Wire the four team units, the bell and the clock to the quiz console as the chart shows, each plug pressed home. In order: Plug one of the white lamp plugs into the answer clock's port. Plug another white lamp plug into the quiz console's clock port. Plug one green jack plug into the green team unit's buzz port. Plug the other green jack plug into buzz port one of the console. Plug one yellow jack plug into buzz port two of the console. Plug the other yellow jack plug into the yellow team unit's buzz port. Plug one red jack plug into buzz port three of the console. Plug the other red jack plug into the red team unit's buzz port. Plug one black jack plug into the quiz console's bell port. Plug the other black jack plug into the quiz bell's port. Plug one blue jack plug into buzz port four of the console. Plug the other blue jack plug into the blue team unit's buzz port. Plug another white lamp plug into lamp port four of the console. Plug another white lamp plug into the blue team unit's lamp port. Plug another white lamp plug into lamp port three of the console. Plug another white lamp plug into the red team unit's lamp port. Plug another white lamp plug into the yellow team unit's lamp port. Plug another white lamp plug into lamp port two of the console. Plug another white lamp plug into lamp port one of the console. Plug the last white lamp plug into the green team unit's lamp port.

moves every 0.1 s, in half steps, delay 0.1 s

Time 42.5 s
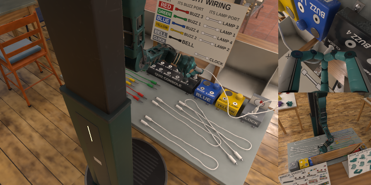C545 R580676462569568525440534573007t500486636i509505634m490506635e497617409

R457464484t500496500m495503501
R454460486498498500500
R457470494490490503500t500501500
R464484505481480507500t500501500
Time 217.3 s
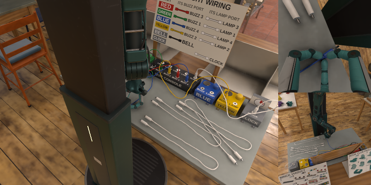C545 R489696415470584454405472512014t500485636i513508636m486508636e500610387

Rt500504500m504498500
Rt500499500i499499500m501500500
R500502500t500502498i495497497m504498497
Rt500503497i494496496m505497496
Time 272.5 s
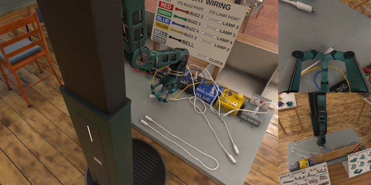C545 R525690430445584503463472589001t500490637i505503634m491505637e500612410

hold
R499498504502498500500t500511492i491495492m513492489
R494490527507490493500
R487480552512480484500t500512491i490494491m515492487
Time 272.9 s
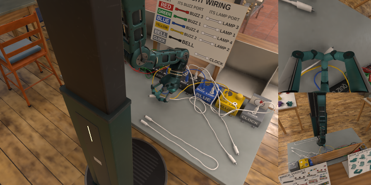C545 R525690430445583503463472588001t500490637i505503634m491505637e500612410

R481474565516474482500
R479472566518472481500i489493490m516491486
R477472564518474481500t500513490i488493490
R476472562518474481500t500514490i487493489m517490485
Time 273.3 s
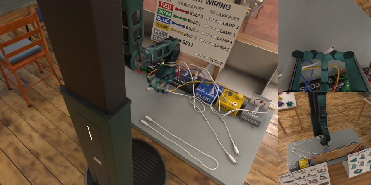C545 R522685442455589503445470578001t500490637i505503634m491505637e495612406

R474474562518474481500t500514489i487492488
R474474562518474481500t500515489m518489484
R475474564518476481500t500515488i486492487m519489483
R476476562518476481500t500516488i485491486m520489482
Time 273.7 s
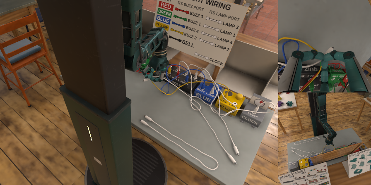C545 R517680455467594507427471562001t500490637i504503634m491505637e494612403

R474476562520476481500t500515488i486492487m518489483
R474474560520476481500
R474474560520476481500
R474474560520476481500t500515489i486492488
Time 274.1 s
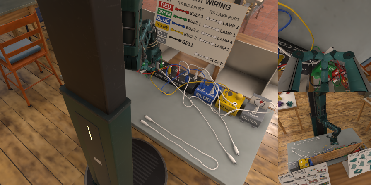C545 R512675468479597514414475544001t500490637i504503634m491505637e495612403

R472472560519476479500
R470472559519476479500
R466474557520476481500
R463474556518476481500
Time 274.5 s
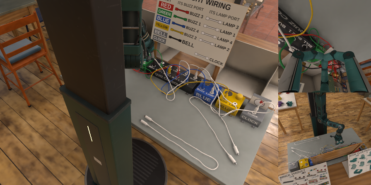C545 R506669481491596525405484525001t500490638i504503635m491505638e496612405

R462474558519476479500
R462476558519478479500
R464478558521478479500
R466480557521478479500
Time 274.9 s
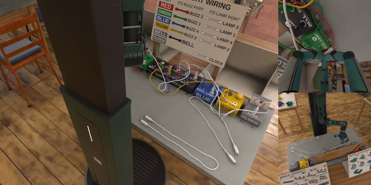C545 R499664493500593537400497507001t500490638i504503635m491505638e496612409

R471484556521478479500
R478484558521480479500
R484486559521480477500
R490490556519480477500
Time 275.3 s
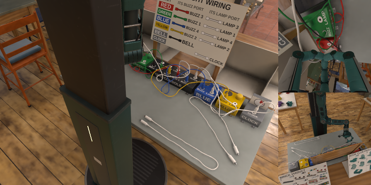C545 R493660506507586551401512493001t500490638i504503635m491505638e494612413

R492494547516482482500
R495496535510486486500t500516487i485491486m520489482
R497498519507492491500t500515488i486492487m519489483
R499500506
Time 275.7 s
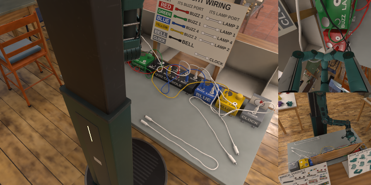C545 R491658517511578561406528482000t500490638i504503635m491505638e492612417

hold
hold
hold
R498524502505502495500
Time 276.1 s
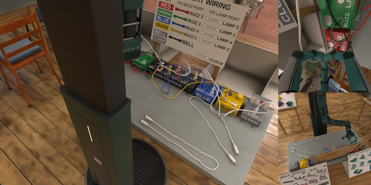C545 R491658517512577562406529482000t500490638i504503635m491505638e492612417

R495548505511500490500
R491560505514500488500
R491556505515500490500
R493540505509500493500
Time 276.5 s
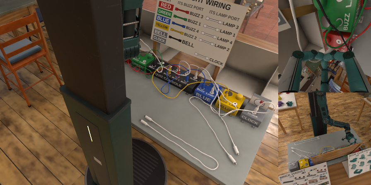C545 R490669518517570569408537485000t500490638i504503635m491505638e490611420

R498526500
R500512500
hold
R500500500
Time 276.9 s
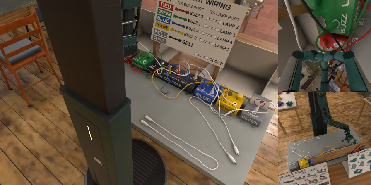C545 R489672519518569570409539486000t500490638i504503635m491505638e489611422

hold
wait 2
R500502500
R500506500
R498508500
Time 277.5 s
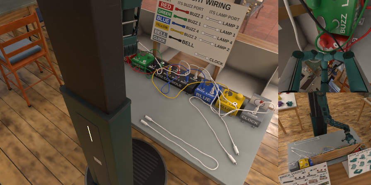C545 R489673518518569570409539486000t500490638i504503635m491505638e489611422

R496510501
R496512501
R498512500
R500512500500500502500
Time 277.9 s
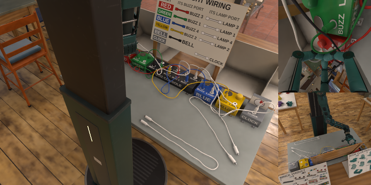C545 R489675519518569570409539486000t500490638i504503635m491505638e488610423

R500510498
R499510494
R499514492t500517487i484491485m520488481
R499516494t500518485i482490482m522487478
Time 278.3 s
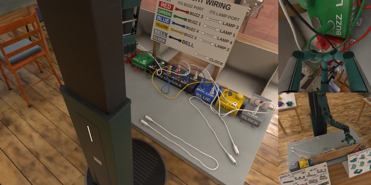C545 R488676518518569570409538486000t500490638i504503635m491505638e487610424

R499520496t500520483i480489480m524486475
R501522496
R501524494
hold
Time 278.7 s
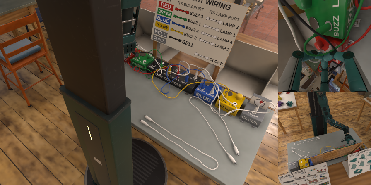C545 R488678518518568571409538486000t500490638i504503635m491505638e487610425

hold
R502504500498500500500
R502496500500500500500t500515487i485491485m520489481
R500494502t500503494i498499495m507496491
